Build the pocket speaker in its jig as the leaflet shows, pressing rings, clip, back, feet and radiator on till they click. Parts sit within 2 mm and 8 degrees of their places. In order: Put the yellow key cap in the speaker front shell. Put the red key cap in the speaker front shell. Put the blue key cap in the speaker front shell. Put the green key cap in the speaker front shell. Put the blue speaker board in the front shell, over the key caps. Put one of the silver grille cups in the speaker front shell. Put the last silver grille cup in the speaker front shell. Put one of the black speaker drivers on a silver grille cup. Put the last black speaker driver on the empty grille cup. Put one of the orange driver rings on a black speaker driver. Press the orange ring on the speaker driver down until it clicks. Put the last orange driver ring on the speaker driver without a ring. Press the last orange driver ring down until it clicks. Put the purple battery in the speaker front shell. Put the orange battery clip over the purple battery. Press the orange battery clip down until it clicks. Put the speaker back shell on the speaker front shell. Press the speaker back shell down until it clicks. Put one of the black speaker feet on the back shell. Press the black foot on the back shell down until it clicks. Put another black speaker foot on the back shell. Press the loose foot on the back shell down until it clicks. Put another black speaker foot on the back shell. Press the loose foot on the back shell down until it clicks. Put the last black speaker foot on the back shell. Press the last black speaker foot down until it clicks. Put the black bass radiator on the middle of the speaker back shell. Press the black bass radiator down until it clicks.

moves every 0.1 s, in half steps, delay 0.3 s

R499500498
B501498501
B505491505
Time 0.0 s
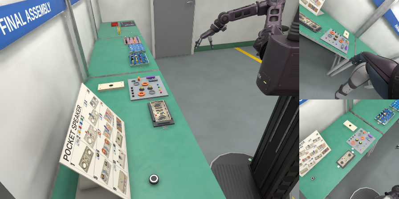C534 R582602550500600500401500511080t513490603i518589604m503590605r489590602l476588586e668543534

B510482509
B515473514
B519465518
B522458521
B525452524
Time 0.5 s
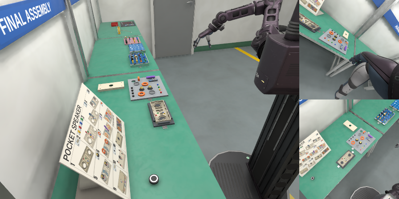C534 R576602556500600500400500509080t513490603i518589604m503590605r489590602l476588586e663544542

B528448526
B530446528
B531445529
B531444529
B530446528
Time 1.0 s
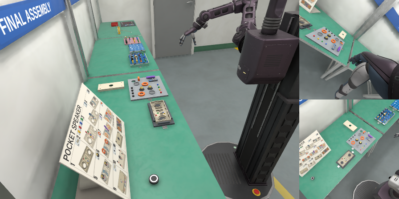C534 R553602576500600500400500500080t513490603i518589604m503590605r489590602l476588586e641544570

B528449526
B525454523
B522459521
B518467517
B514474513
